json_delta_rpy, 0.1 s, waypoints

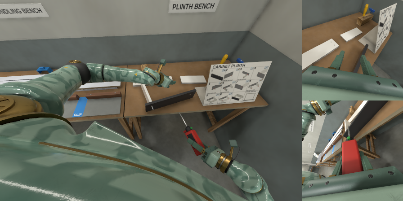R 289 -103 151, 38 83 -40, 53 -55 -64, 42. L 572 120 217, 74 -37 -57, -43 -90 2, 50. Base. Head 25 55. Camera 96 30 667, 51 24 -82, 43 -90 0

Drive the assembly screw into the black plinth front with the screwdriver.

{"right": {"position": {"x": -5.9, "y": 52.9, "z": -37.3}, "rotation": {"roll": 0.1, "pitch": 0.0, "yaw": 0.0}, "grip": 0.29}, "left": {"position": {"x": -9.4, "y": 25.6, "z": -16.6}, "rotation": {"roll": -1.2, "pitch": 10.7, "yaw": 14.7}, "grip": 0.46}, "head": {"pan": -0.3, "tilt": -0.1}}
